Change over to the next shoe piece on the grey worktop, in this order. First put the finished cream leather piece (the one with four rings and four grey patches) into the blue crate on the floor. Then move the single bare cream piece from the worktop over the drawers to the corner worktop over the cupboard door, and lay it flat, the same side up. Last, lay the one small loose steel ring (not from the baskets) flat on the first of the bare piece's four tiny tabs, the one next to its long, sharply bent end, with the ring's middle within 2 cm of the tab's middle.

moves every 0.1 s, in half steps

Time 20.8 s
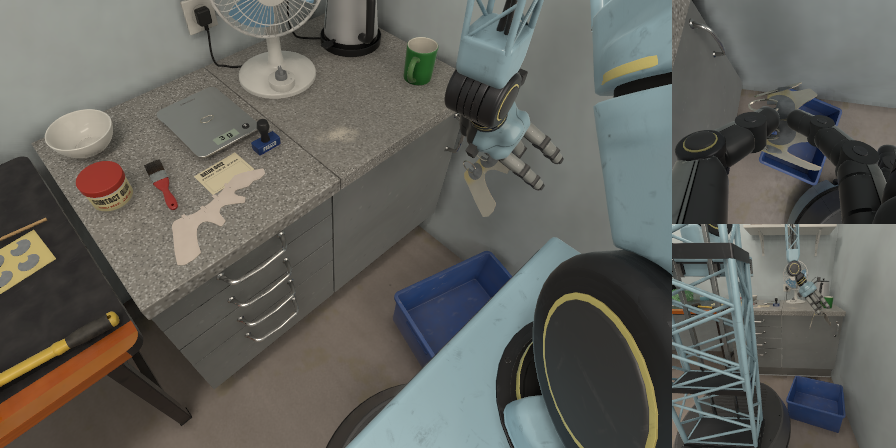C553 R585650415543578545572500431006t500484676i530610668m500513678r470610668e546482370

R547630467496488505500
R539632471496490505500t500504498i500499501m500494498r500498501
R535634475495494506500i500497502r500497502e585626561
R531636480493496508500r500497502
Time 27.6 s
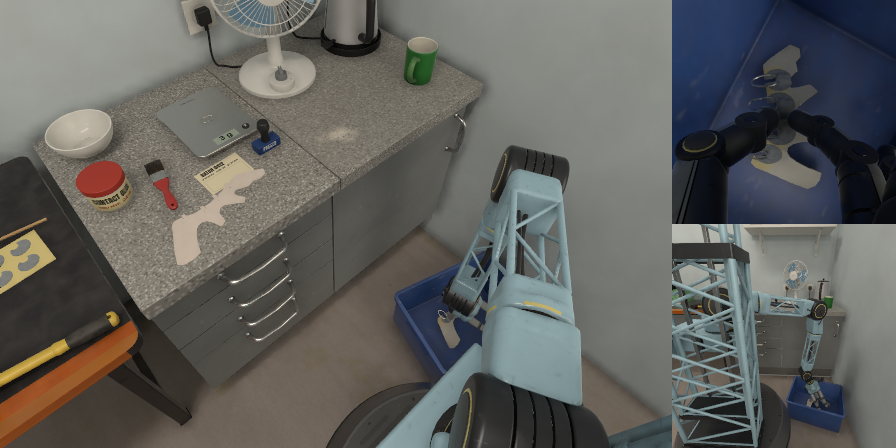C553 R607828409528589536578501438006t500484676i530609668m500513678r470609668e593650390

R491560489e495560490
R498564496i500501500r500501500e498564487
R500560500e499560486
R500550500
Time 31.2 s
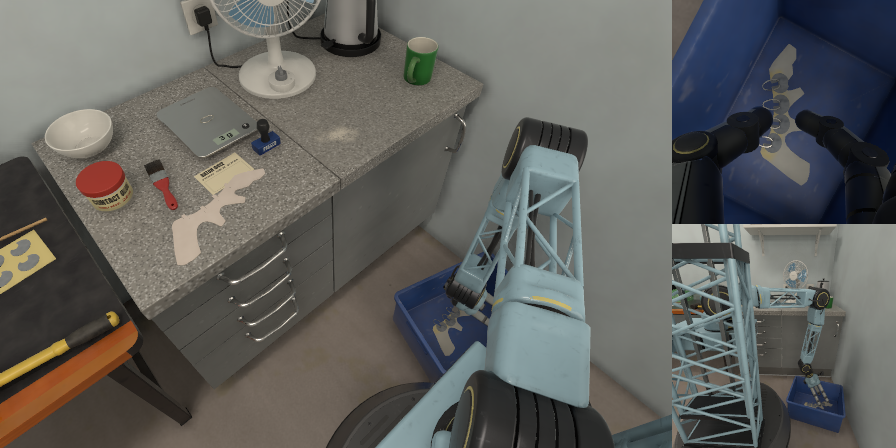C553 R607811408528589536578501438021t500477676i530625657m500521678r470625657e594633390

R498456499e497454500
R500444500e497444500
R500440500e497440500
R500444500e500444500
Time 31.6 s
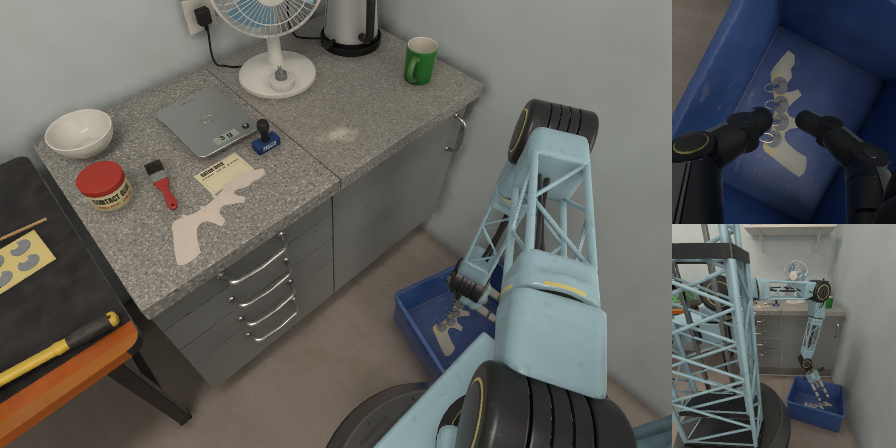C553 R607800408528589536578501438021t500477676i530625657m500521678r470625657e593623391

R502450501e500450500
R502454501e500454500
R500456500e500456500
R500456500e500456500
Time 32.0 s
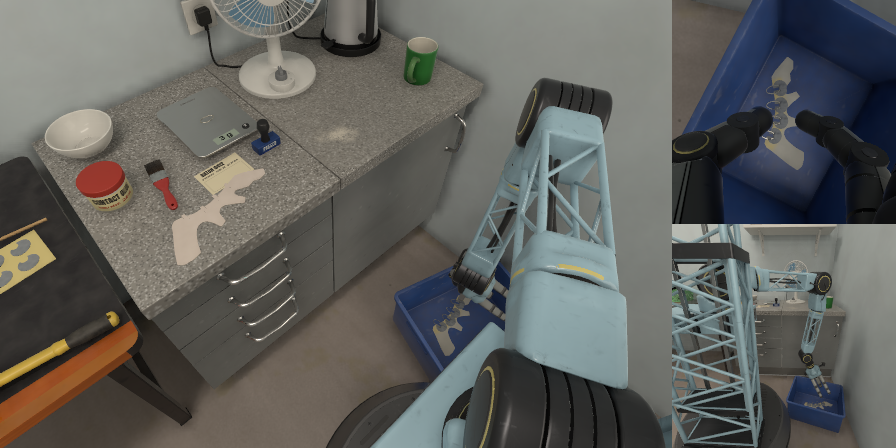C553 R607790408528589536578501438021t500477676i530625657m500521678r470625657e593613391

R500456500e500456500
R500454500e500456500
R500460500e500460500
R500458500e500460500
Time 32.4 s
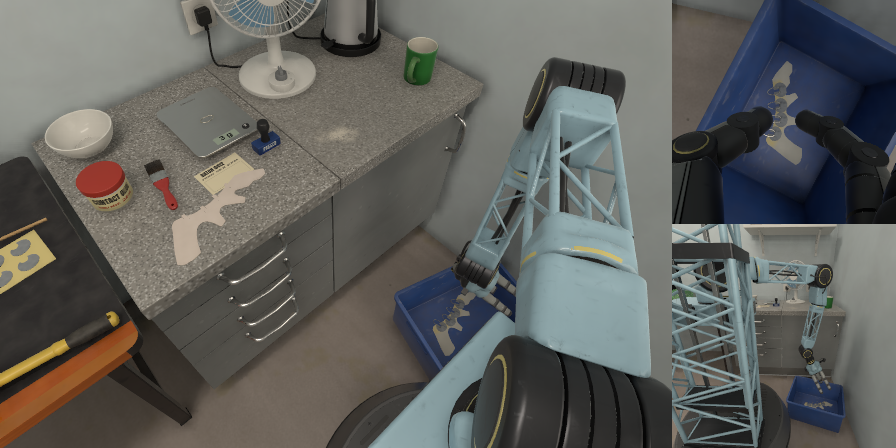C553 R607781408528589536578501438021t500477676i530625657m500521678r470625657e593604391

R500464500e500462500
R500458500e500458500
R500458500e500458500
R500458500e500458500
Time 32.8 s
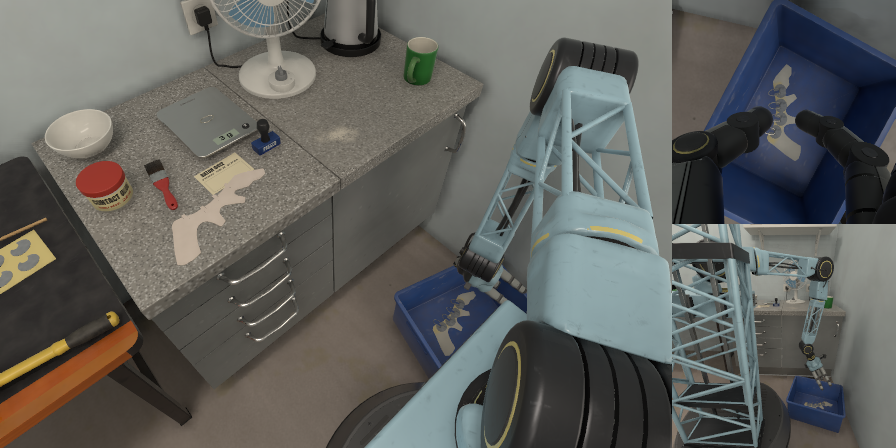C553 R607774408528589536578501438021t500477676i530625657m500521678r470625657e593596391

R500458500e500458500
R500458500e500458500
R500458500e500458500
R498458499e500458500
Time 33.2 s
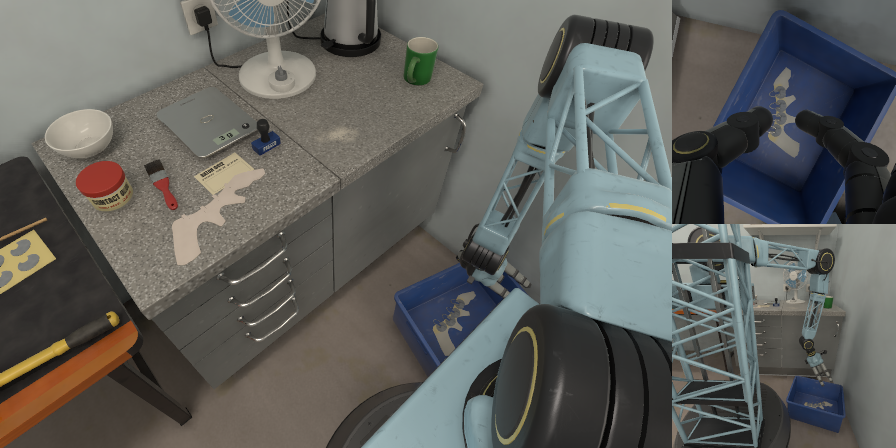C553 R607765408528589536578501438021t500477676i530625657m500521678r470625657e593588391

R500458500e500458500
R500462500e500462500
R500472500e501472498
R500484500e500482500
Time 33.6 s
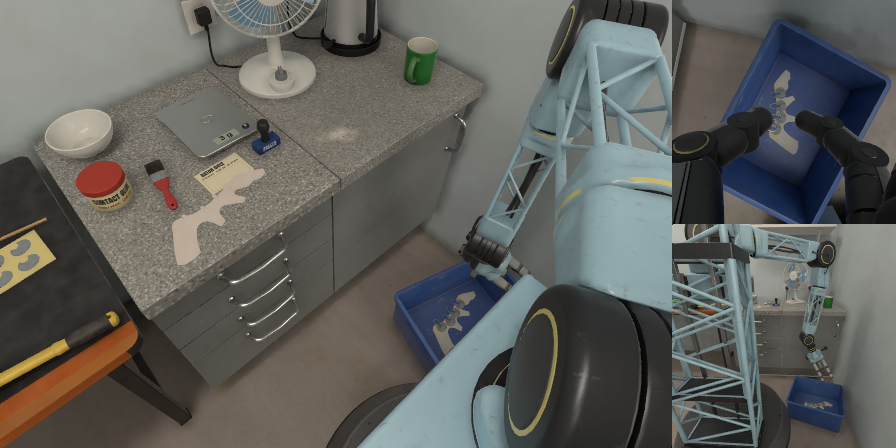C553 R607758408528589536578501438021t500477676i530625657m500521678r470625657e594581391

Re500492500
R498500499
hold
hold
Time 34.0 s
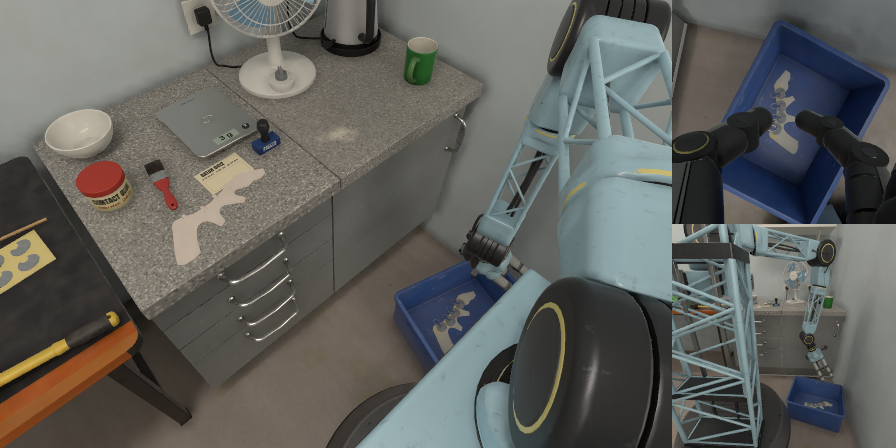C553 R607757408528589536578501438021t500477676i530625657m500521678r470625657e593580391

hold
R497478500
R493454499500504497500
R484424500502516494500e463428512
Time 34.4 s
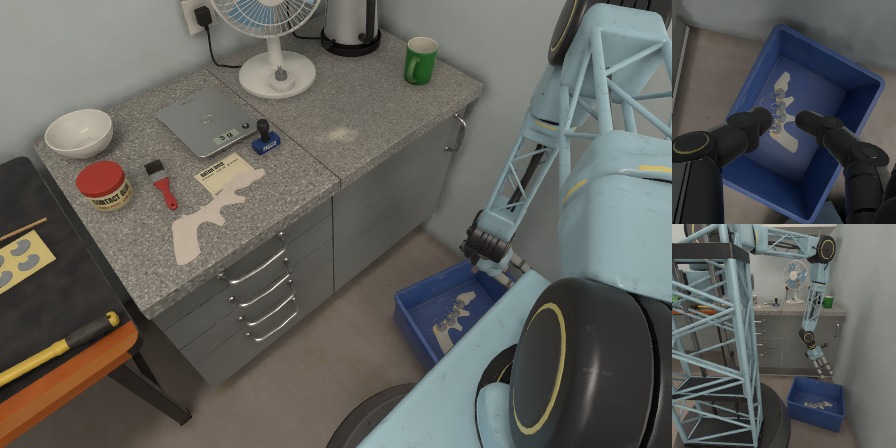C553 R606753408529589536578500437021t500477676i530625657m500521678r470625657e592576391

R474404499505528491500e441416515
R466382499506538487500e410398517
R456368499506542484500e390388513
R450364499506544484500e378382505
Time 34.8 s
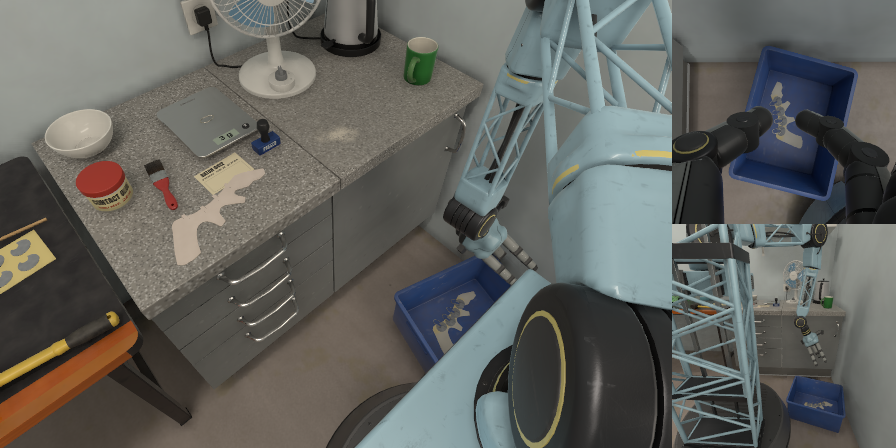C553 R599728408545584530559498419022t500477676i530625657m500522678r470625657e578557394

R452366497506546484500e379386495
R453368499506546484500e388390485
R453368499506546484500e422394474
R452366497506544484500e441398467
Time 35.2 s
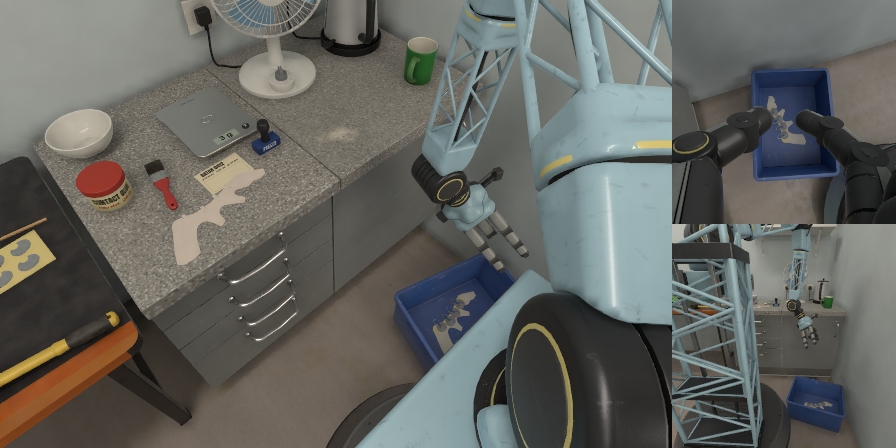C553 R590701407560578519531499405022t500477676i530625657m500522678r470625657e559534390

R453366499506544484500e452404463
R449368498502530489500e460398454
R450368496500508494500e475390441
R443370492499492502500e481382428
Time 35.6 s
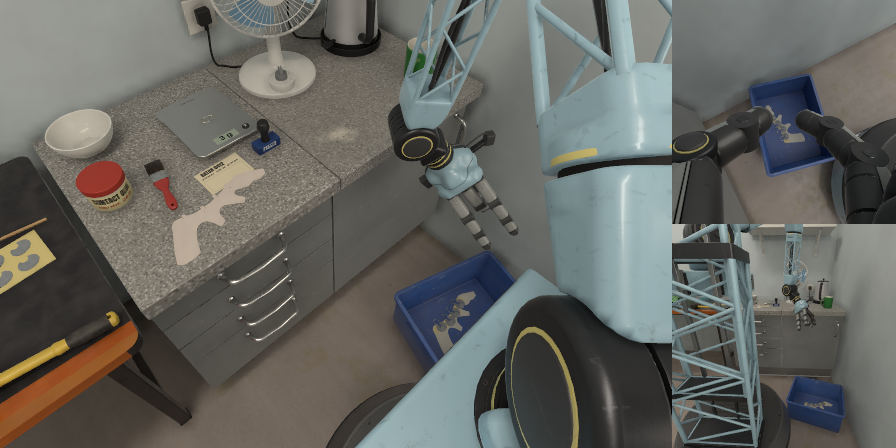C553 R581675406566574511517500402022t500477676i530625657m500522678r470625657e552513381

R434372490497484503500e482382420
R416382490496482505500e478392419
R401392488496482505500
R387410486496482505500
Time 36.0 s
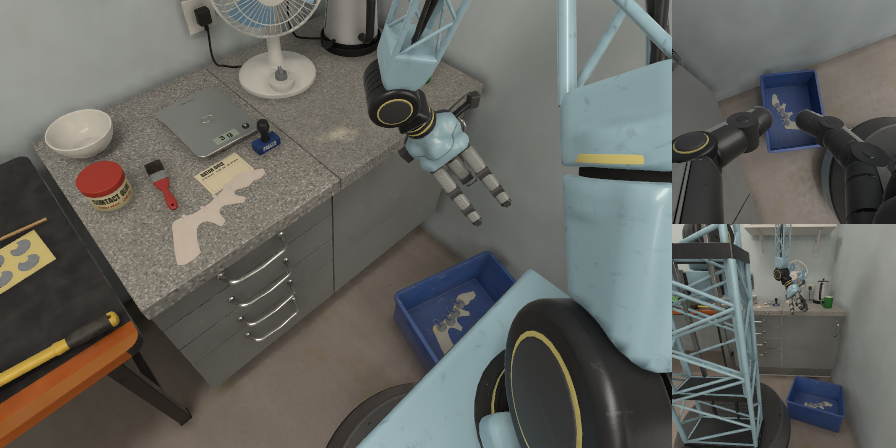C553 R563652404561577518529499404022t500477676i530625657m500522678r470625657e547492365

R374426485498482506500
R364446485496482507500e460462457
R359464485496482507500e458478472
R357480484496480505500e454494486
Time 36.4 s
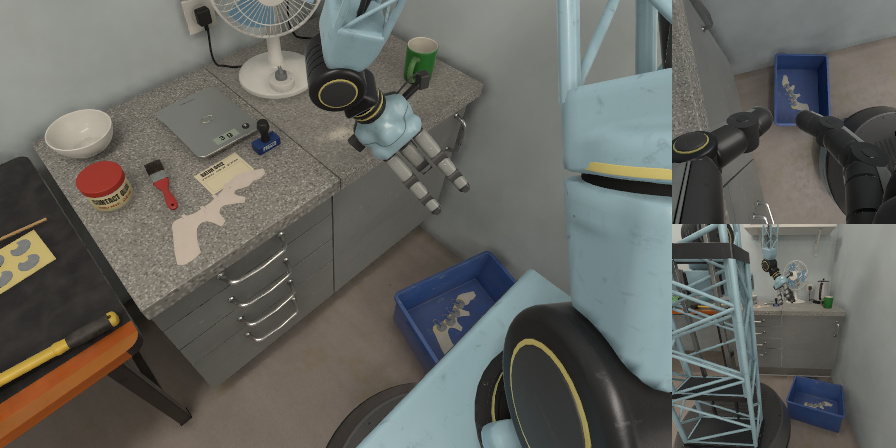C553 R537642400555580524541499409022t500477676i530625657m500522678r470625657e539482355

R353492483496480505500
R353498480496482507500
R354502481496482507500
R356502482498480506500
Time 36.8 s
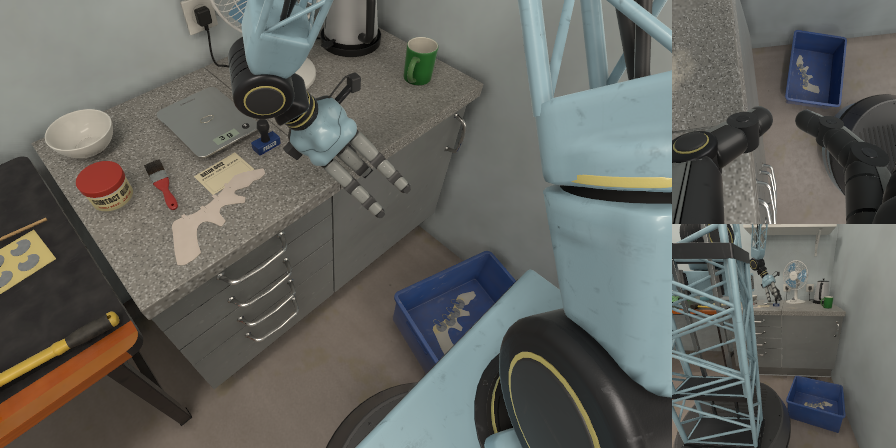C553 R511642397550582528552498414022t500477676i530625657m500522678r470625657e528484354

R356502482498480506500e447520506
R356502482498480509500e451524507
R356500482498482509500e449524506
R356502482496482507500
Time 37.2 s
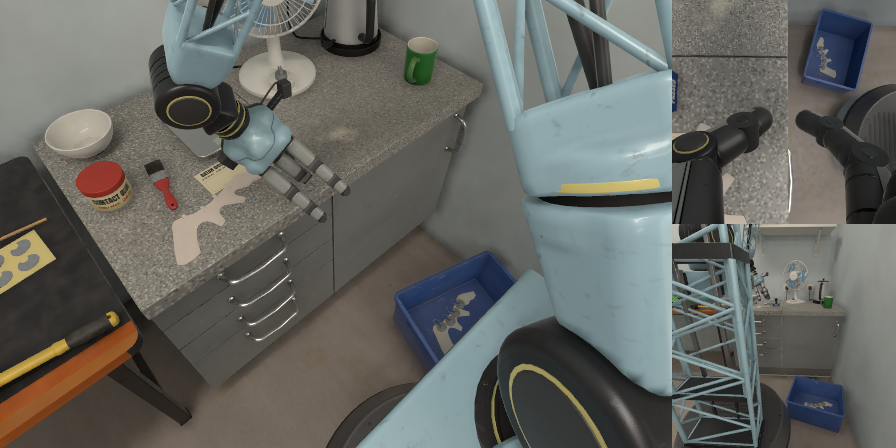C553 R482642394542585533563499422022t500477676i530625657m500522678r470625657e517489355

R356504482498480506500
R359518482498480509500
R363532483498480509500e434550514
R384552486499482507500e438560520
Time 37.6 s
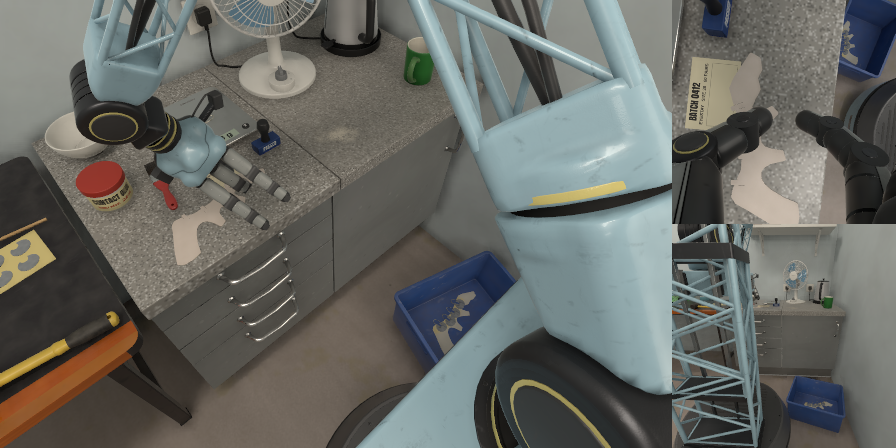C553 R450646390533587536573500432022t500477676i530625657m500522678r470625657e503497357

R413566490498484506500
R446568492499488504500
R471554496500492506500
R490536499502494504500
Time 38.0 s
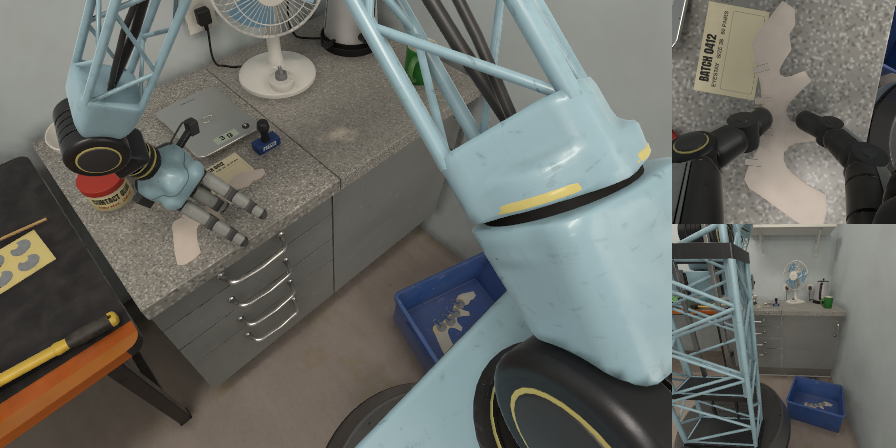C553 R439659389528588538578502437022t500477676i530625657m500522678r470625657e493508360

hold
R500504500
hold
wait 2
R500502500
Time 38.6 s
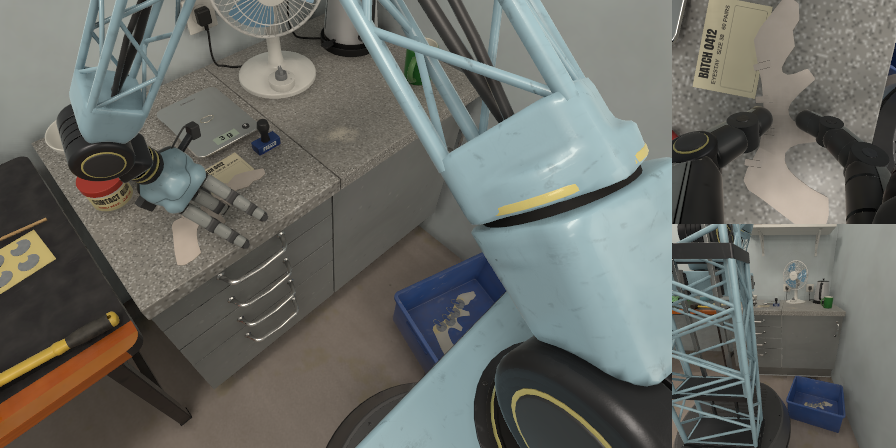C553 R439660389527588539579503438022t500477676i530625657m500522678r470625657e493509360

R499506502
R497508503
R497508503500498500500
R497508503
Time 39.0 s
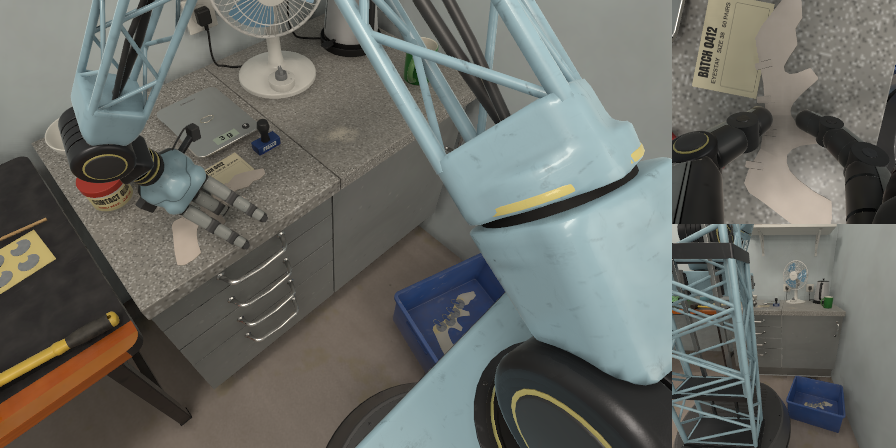C553 R439661389527588539579502439022t500477676i530625657m500522678r470625657e492510361

R499508502
R499510502
R500510500
R500512500
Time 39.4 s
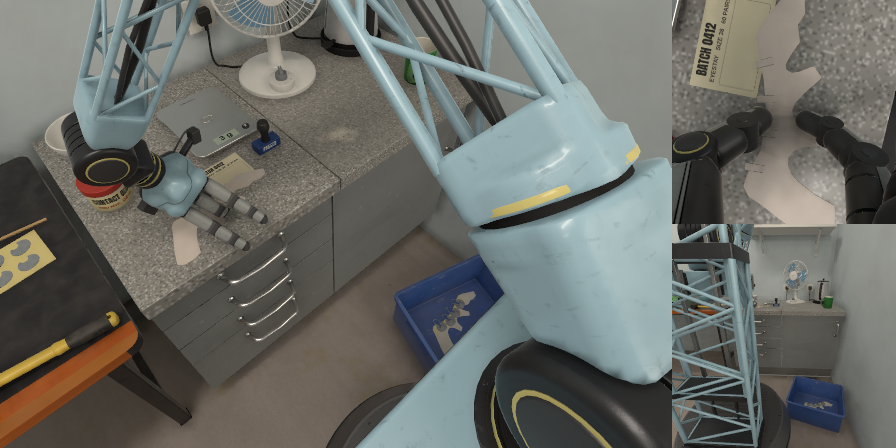C553 R438663389527588539579502439022t500477676i530625657m500522678r470625657e491511361

R500512500
R500512500
R500500500
hold
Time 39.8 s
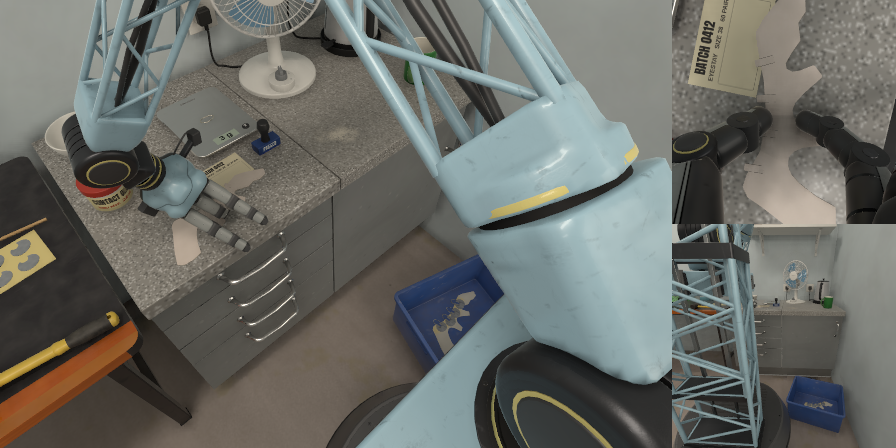C553 R438664389527588539579502439022t500477676i530625657m500522678r470625657e490512361

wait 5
R500502500
hold
hold
R502502501t500504500m500497500
R503500503499500502500t500505500m500495500
R503502503t500505500
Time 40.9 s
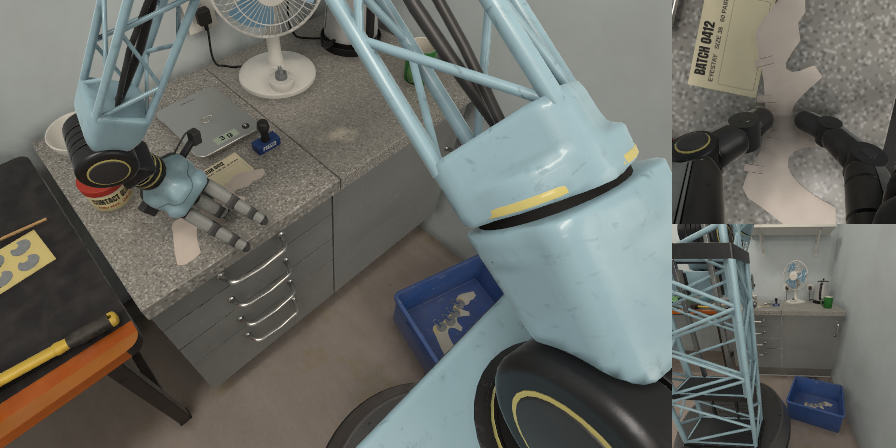C553 R438664389527588539579503439017t500479676i530625657m500519678r470625657e491512361

Rt500505500m500495500
Rt500505500m500495500
Rt500505500m500495500
Rt500505500m500495500
